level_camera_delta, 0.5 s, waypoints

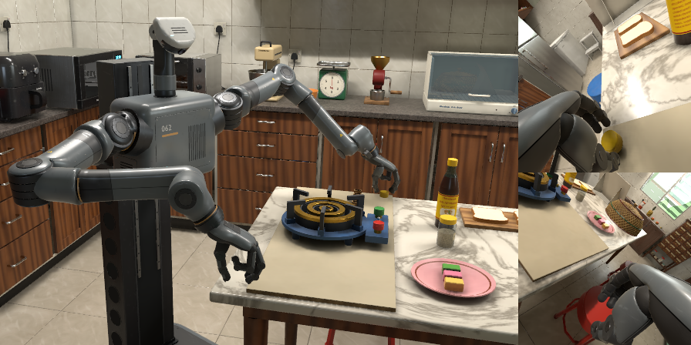R -34 558 1061, 0 100 0, 100 0 8, 30, tips 17 23 123, 26 70 125, 6 70 124, -13 40 66. L 476 640 1905, -1 100 -1, -99 -1 -13, 41, tips 17 -18 123, 26 -75 125, 6 -76 125, -13 -40 66. Base. Camera 681, 1 29 96, 100 -2 0

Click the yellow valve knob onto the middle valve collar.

R500500500500500500501t500500500i500500500m500500500r500500500 L501511499500501499471t501490499i499510500m500513499r500500499 B500500500
